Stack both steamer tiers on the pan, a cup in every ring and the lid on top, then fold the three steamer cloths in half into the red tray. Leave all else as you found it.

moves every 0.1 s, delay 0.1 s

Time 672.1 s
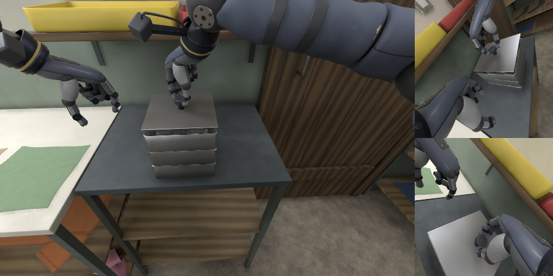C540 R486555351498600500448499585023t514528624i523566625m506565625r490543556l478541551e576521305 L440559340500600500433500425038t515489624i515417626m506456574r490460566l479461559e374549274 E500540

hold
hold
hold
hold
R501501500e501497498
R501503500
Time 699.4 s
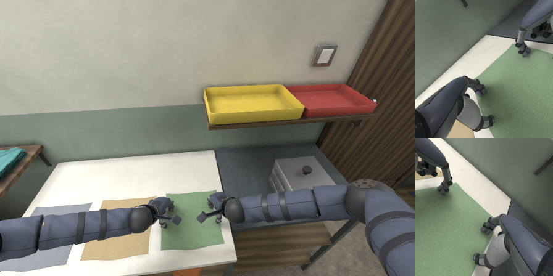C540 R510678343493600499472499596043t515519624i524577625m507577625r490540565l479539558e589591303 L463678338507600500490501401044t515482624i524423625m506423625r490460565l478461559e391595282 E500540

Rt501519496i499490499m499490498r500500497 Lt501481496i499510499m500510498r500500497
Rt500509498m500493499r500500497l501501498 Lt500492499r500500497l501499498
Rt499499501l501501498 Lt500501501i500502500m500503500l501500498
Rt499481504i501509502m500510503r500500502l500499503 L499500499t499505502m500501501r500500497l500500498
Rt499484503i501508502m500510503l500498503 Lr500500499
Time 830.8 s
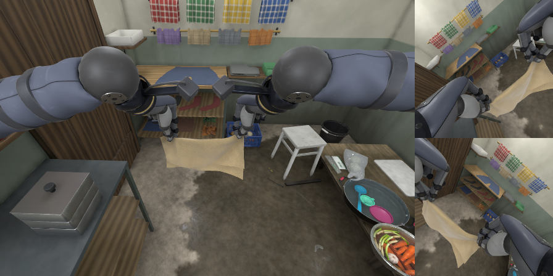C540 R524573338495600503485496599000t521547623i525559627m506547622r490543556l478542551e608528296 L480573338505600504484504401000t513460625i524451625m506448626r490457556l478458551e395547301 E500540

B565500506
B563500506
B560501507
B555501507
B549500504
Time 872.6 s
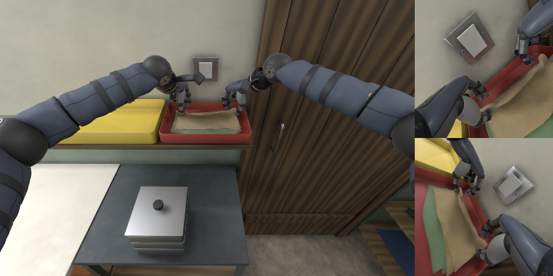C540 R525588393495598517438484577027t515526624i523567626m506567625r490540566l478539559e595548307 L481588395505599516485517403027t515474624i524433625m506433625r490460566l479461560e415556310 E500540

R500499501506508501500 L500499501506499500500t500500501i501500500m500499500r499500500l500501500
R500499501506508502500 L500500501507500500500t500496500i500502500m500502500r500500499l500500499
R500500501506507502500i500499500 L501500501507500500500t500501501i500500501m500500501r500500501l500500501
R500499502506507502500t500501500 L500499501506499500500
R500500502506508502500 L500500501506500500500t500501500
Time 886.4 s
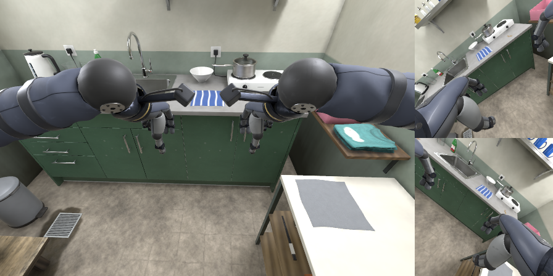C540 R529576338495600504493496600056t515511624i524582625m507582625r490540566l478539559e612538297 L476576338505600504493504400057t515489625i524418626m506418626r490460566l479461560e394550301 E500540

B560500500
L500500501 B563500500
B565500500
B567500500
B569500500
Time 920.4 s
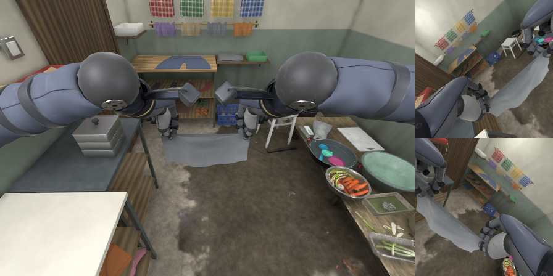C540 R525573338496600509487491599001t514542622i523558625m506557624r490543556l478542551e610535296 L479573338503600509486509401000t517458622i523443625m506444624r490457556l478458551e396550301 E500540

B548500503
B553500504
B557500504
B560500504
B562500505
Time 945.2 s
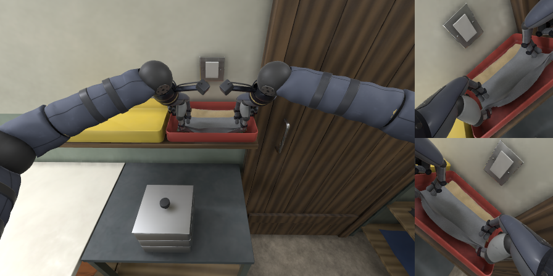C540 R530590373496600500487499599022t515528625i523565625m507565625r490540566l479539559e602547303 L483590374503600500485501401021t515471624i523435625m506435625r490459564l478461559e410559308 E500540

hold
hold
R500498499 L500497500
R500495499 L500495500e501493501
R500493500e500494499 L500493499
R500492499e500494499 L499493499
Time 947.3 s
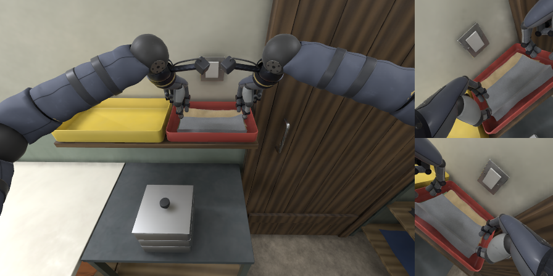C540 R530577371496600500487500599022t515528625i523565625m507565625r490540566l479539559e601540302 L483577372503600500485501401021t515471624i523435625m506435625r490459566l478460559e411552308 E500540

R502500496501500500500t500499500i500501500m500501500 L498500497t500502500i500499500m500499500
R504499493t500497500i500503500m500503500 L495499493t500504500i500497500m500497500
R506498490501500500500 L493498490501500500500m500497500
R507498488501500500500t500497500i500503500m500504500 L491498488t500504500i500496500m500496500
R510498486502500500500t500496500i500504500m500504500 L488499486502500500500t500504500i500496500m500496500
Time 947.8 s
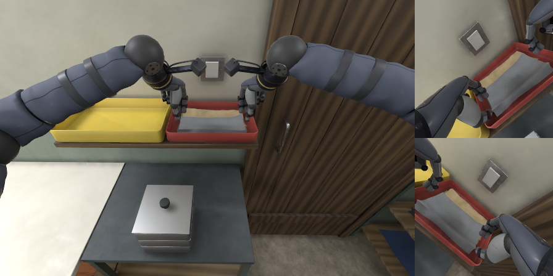C540 R533576367496600502487498599028t515525625i523569625m507569625r490540566l479539559e605540299 L480576367503600502485502401029t515475624i523431625m507431625r490459566l478460559e407552306 E500540

R511498484502500500500 L487499485502500500500t500504500i500496500m500496500
R512499483502500500500t500494500i500505500m500505500 L486499483502500500500t500505500i500495500m500495500
R513499483t500497500i500503500m500503500e516498486 L485499482
R514499483501500500500t500493500i500506500m500507500 L484499483501500500500t500506500i500494500m500494500
R514500483501500500500t500497500i500502500m500503500 L483499483501500500500t500504500i500497500m500496500
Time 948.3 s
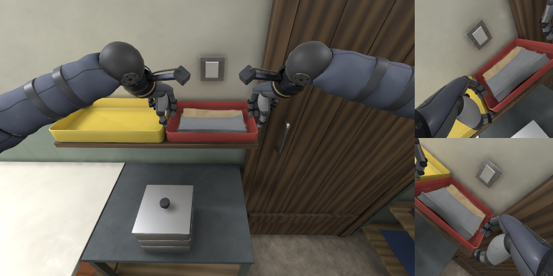C540 R539576358496600505487494599040t515520625i523574625m507574625r490540566l479539559e614541292 L472576359504600505486506401041t515481624i524425625m507425625r490459566l478460559e396554299 E500540

R515500483501500499500t500492500i500508500m500508500 L483499484501500500500t500507500i500493500m500493500
R515499484501500499500t500497500i500503500m500502500 L483499485501500500500t500503500i500497500m500497500
R515500485501500500500t500491500i500509500m500508500 L482500485t500508500i500492500m500492500
R516501485t500498500i500502500m500502500 L481501486t500503500i500497500m500497500e481500482
R516502485t500491500i500509500m500509500 L481502486501501500500t500509500i500492500m500492500e481499480
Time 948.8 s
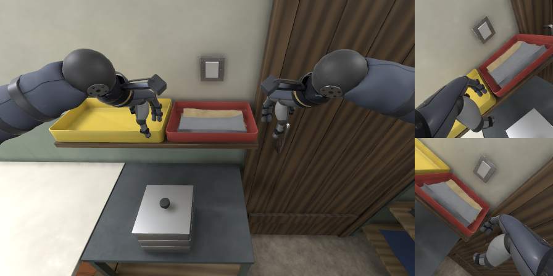C540 R548576350497600507487492599058t515511625i523583625m507583625r490540566l479539559e623543283 L462576351504600507486507401058t515489624i524417626m507416625r490459566l478460559e386555290 E500540

R516502485500499500500t500497500i500503500m500503500 L481502486t500503500i500497500m500498500
R517503486t500491500i500509500m500509500 L481503487t500509500i500491500m500492500
R517504487501499500500t500495500i500504500m500504500 L481504488500501500500t500503500i500497500m500497500
R517505487501498500500t500491500i500509500m500509500 L481505489500502500500t500509500i500491500m500491500
R517506487t500495500i500504500m500505500 L480506489500502501500t500503500i500497500m500497500
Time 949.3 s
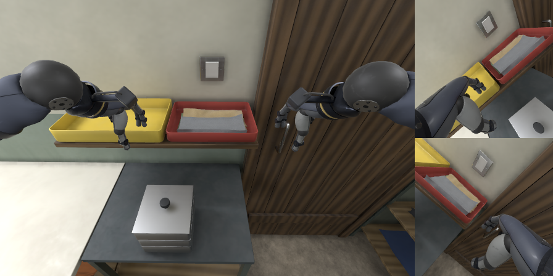C540 R557578342496600509485491598075t515502625i524592626m507592625r490540566l479539559e631546271 L452578344504600508483509402074t515497624i524409626m507409625r490459566l478460559e377556279 E500540

R516506488500499499500t500492500i500508500m500508500 L481506489t500509500i500492500m500491500
R515506489500498499500 L481506490500501500500t501504500i500497500m500496500
R515506491t501494499i500506500m500506500 L483506492500502500500t501507500i500493500m500492500
R514506492500499500500t501495499i500504499m499506500 L484506493m500496500
R512505493500499500500i500503499 L486505494500501500500t500505499i500495499m500495500
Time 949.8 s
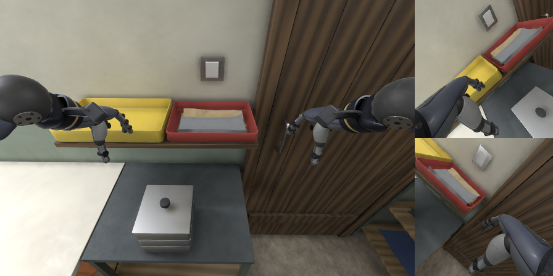C540 R566582336497600509482490598096t515491624i524602626m506603625r490540566l479539559e636550261 L441582338503600508481509402095t515508624i524398626m507398625r490459566l478460559e370558267 E500540

R510505494500499500500t500496499i500502499m500504500 L488505495t500504499i500497499m499496500
R509504495500499500500m500502500 L490504496500501500500
R508504496i500506498m500502500 L491504497i500497499m500497500
R506503497499499500500 L493503498500501500500t500501500
R504502498t500499500 L495502498
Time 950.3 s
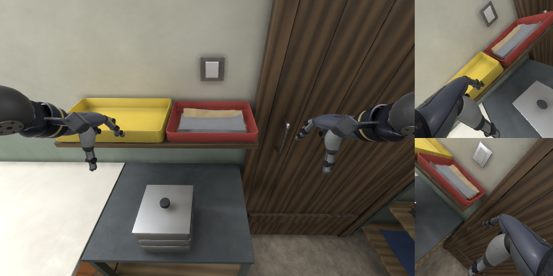C540 R570584334497600509481491598096t515488623i523602625m506606625r490540566l479539559e638552255 L436584337504600509479509403096t515512623i524395625m506394626r490459566l478460559e368558260 E500540

hold
hold
hold
L503499501t500499500i500501500m500501499
L507497503t500497501i500503501m500503500
L510495505t500492502i500503501
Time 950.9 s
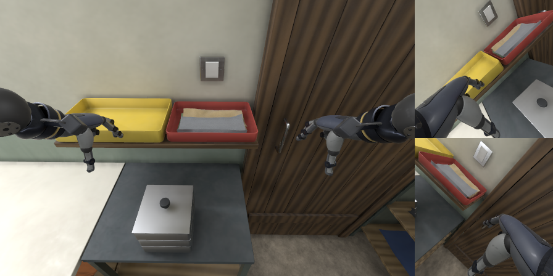C540 R571584334497600508481491598096t515488623i523603625m506606625r490540566l479539559e638552254 L437583337504600509479509403096t515512623i524396625m507395625r490459566l478460559e368558261 E500540

L512494506500501501500t500495501i500504500m500504500
L514493506t500494501i500504501m500503500
L517493507t500487502i500507501m500507500r500500497l501500498
L520492508t500499500i500502500m500501500r500501500l500501500
Re500500500 L522491510499500501500t500492501i500504500m500505500r500500499l500500499e514494526
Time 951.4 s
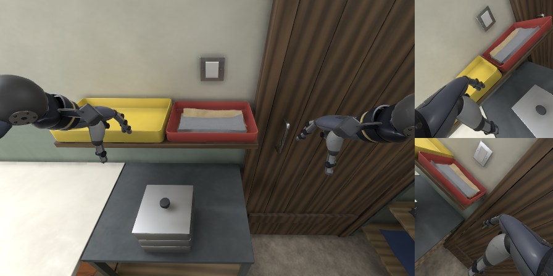C540 R571584334497600508481491598096t515488623i523603625m506606625r490540566l479539559e638552254 L444580340503600508478509403083t515500626i524403626m506401625r490459564l479460558e373558272 E500540

L525491511499501501500t500504498i500499499r500500502l500500502
R501501500 L527491512t500496499i500506500m500509500
L529492512499501501500t500501499i500503500m500505500
L530492513t500497500i500507500m500505500
L530493513500501501500t500496500i500503500m500505500
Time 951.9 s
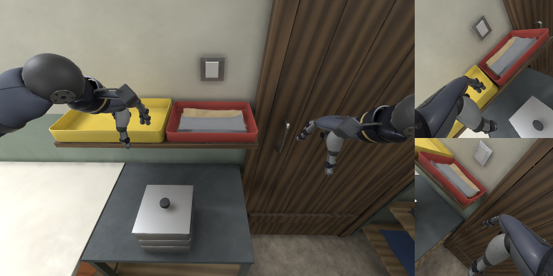C540 R571584334497600508481491598096t515488623i523603625m506606625r490540566l479539559e638552254 L461575347501600506476506403074t515498625i524408626m506409625r490460566l479461560e384554288 E500540

L530495513499501501500t500492500i500506500m500505500
L531497513499501501500t500491500m500505500
L531499513499501501500i500507500m500505500e527494522
L531500513t500497500i500509500m500505500e526493519
L531500513499501500500t500494500i500507500m500508500
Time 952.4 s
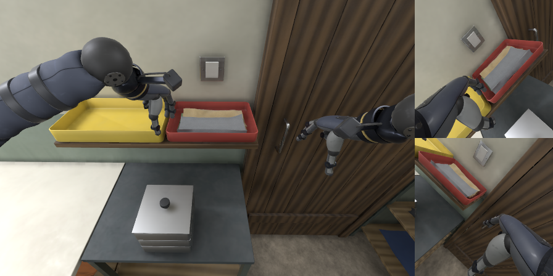C540 R571584334497600508481491598096t515488623i523603625m506606625r490540566l479539559e638552254 L476574354499600504474504403058t515489625i524416626m506416625r490460566l479461560e399551301 E500540

L531500513499502501500t500497500m500505500
L531501513499502501500t500493500i500505500m500505500
L531502512t500497500i500506500m500505500
L531502512499501500500t500493500i500506500m500505500
L531501513498501501500t500496500i500506500m500505500
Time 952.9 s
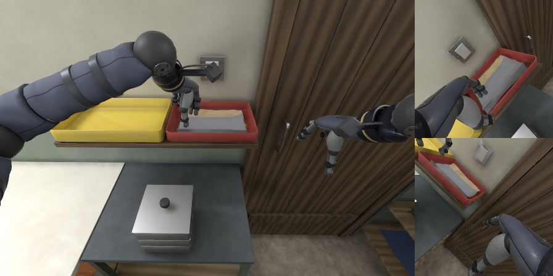C540 R571584334497600508481491598096t515488623i523603625m506606625r490540566l479539559e638552254 L493574361498600502472501404042t515482625i524426626m506424625r490460566l479461560e416549310 E500540

L531502513498502501500t500495500i500507500m500505500
L531503513499502501500t500495500m500505500
L530503513499501501500t500495500i500505500m500505500e532496507
L529503513498501501500t499495500m500505500e532494505
L528504512498501500500t500495499i500504499m500502499l500500499
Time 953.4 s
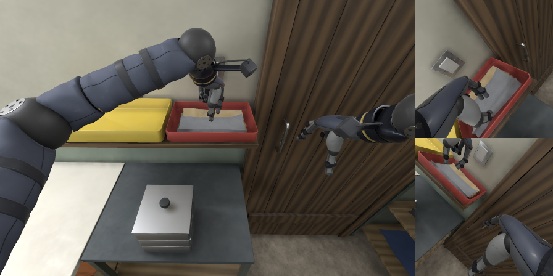C540 R571584334497600508481491598096t515488623i523603625m506606625r490540566l479539559e638552254 L510576368496600498469496405027t516475625i524434626m506432625r490460566l479461560e435547314 E500540

L526505512497500500500t501485496i499509498m500507498r500500498l500500498
L523505512497500501500t500496499i500503499m500501499r500500499l501500500
L521507511497500501500t500492498i500504499m500504499r500500498l501500499
L518511509496500501500t499504502i501497501m500501501r500500501l500500501e527496498
L514513508496500501500t500499500i500501500m500501500e523494497
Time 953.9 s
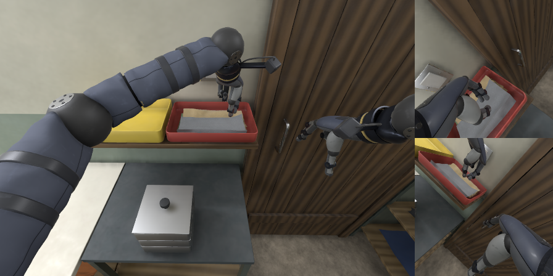C540 R571584334497600508481491598096t515488623i523603625m506606625r490540566l479539559e638552254 L523579374494599490469489406011t516465623i523440624m506437624r490460565l479461559e452546315 E500540

L510513507497500501500t500504502i500498501m500500502e518496497
L507514505497500500500t500502501m500500501e513500498
L505514504498500500500e510505499
L502513502i500499500
L501511500
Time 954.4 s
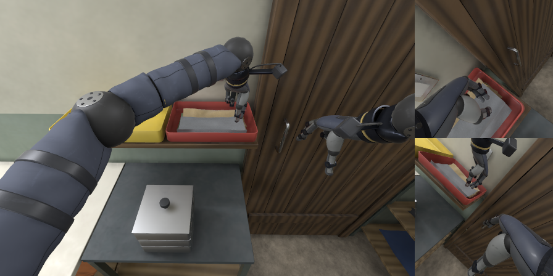C540 R571584334497600508481491598096t515488623i523603625m506606625r490540566l479539559e638552254 L528588377493599485469483407015t515468625i523438625m506438626r490460566l478461560e460547314 E500540

L499509500500499500500
L499507500
L500505500
L500504500
hold
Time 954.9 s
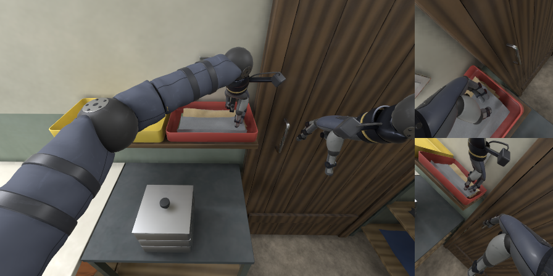C540 R571584334497600508481491598096t515488623i523603625m506606625r490540566l479539559e638552254 L528591377493599484470483406016t515468625i523438625m506438626r490460566l478461560e459549314 E500540

hold
hold
L500500500
L500501499
hold
L499501498
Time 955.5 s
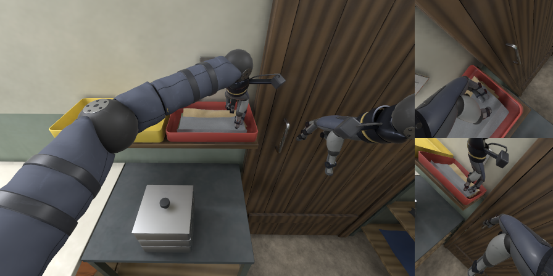C540 R571584334497600508481491598096t515488623i523603625m506606625r490540566l479539559e638552254 L528592377493599485470483406016t515468625i523438625m506438626r490460566l478461560e459549314 E500540

L499500497
L500500497
L500500497
L500501497
hold
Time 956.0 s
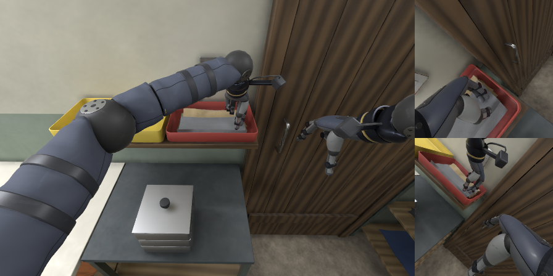C540 R571584334497600508481491598096t515488623i523603625m506606625r490540566l479539559e638552254 L528592375493599485470483406016t515468625i523438625m506438626r490460566l478461560e458550315 E500540

hold
hold
L500500499503501500500
L500501498505501500500
L499502497504500500500
L499501497
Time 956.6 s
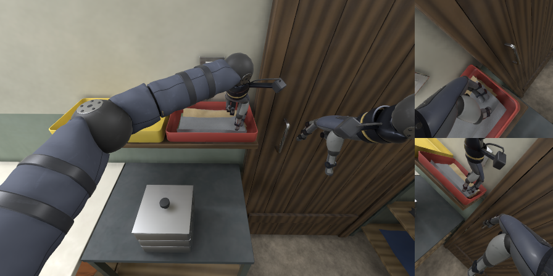C540 R571584334497600508481491598096t515488623i523603625m506606625r490540566l479539559e638552254 L528593375493599489469487406016t515468625i523438625m506438626r490460566l478461560e455550315 E500540

L500501497
L500500496
hold
hold
hold
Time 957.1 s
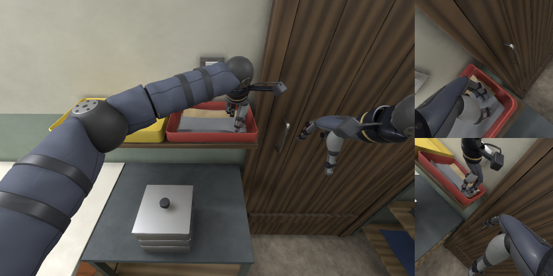C540 R571584334497600508481491598096t515488623i523603625m506606625r490540566l479539559e638552254 L528593374493599490469488406016t515468625i523438625m506438626r490460566l478461560e454550315 E500540

L500500498
L500500496
L500500495
L500500496
hold
hold
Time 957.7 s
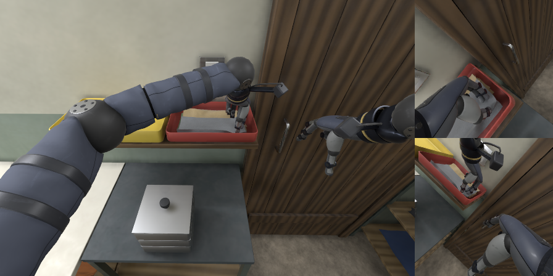C540 R571584334497600508481491598096t515488623i523603625m506606625r490540566l479539559e638552254 L528593372493599490469488406016t515468625i523438625m506438626r490460566l478461560e453550315 E500540

hold
L500496500498500500500
L500491500497500500500
L500486501497500500500
L500482501497500500500e507488498
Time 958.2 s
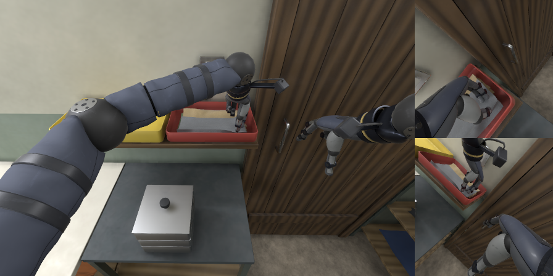C540 R571584334497600508481491598096t515488623i523603625m506606625r490540566l479539559e638552254 L528588372493599486469484406016t515468625i523438625m506438626r490460566l478461560e455549315 E500540

L499478500498500500500e504481497
L498475499t500501500i500499500m500499500e501478496
L494472496e496481497
L488473493501499499500t500504500i500496500m500497500e485484498
L478479488503499499500t500505500i500495500m500495500
